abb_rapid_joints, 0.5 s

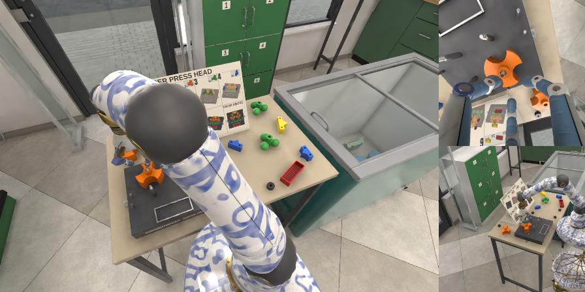R joints -46 27 -21 95 11 60 -16, 472 235 138, 0 0 -100, 79 61 0, 44, tips 0 -30 147, 26 15 146, -26 15 146. Torso joints 523. Base. Head -21 51. Camera 11 124 692, 59 -22 -78, -35 -94 0
MoveAbsJ [-45.6,26.7,-21.1,95.1,10.7,60.2,-16.3], vmax, fine, tool0;
g_MoveTo 43.9;
Set_thumb [0.0,-30.2,146.6];
Set_index [25.5,14.7,146.3];
Set_middle [-26.3,14.8,146.2];
Set_torso [523.3];
Set_base [0.0,0.0,0.0];
Set_head [-20.6,51.0];

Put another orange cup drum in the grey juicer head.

MoveAbsJ [-39.2,48.0,-20.8,62.3,15.3,72.0,-17.4], vmax, fine, tool0;
g_MoveTo 46.6;
Set_thumb [0.0,-31.1,146.6];
Set_index [26.8,15.7,146.3];
Set_middle [-27.6,15.4,146.2];
Set_base [0.2,-0.1,0.0];
